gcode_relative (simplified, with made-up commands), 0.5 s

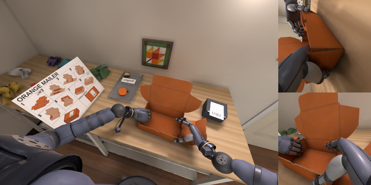R 444 -61 79, 9 78 -62, 95 12 28, 96, tips 17 -9 123, 21 104 125, 4 107 125, -12 107 121, -28 105 102. L 494 138 23, 64 -3 -77, 2 100 -2, 7, tips 15 -34 124, 21 -56 123, 5 -56 123, -12 -58 122, -28 -60 109. Base. Camera 121 29 662, 64 25 -73, 37 -93 0

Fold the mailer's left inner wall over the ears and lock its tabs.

T1 G91 G1 X0.0 Y0.3 Z0.4 A0.0 B0.0 C0.0 S95.5
T1 M100 (thumb) -1.1 -0.5 -0.4
T1 M100 (ring) -1.1 -0.6 0.6
T2 G91 G1 X0.2 Y0.4 Z3.7 A0.0 B0.0 C0.0 S0.0
T2 M100 (thumb) 0.0 0.0 -1.0
T2 M100 (middle) -0.1 1.0 -0.7
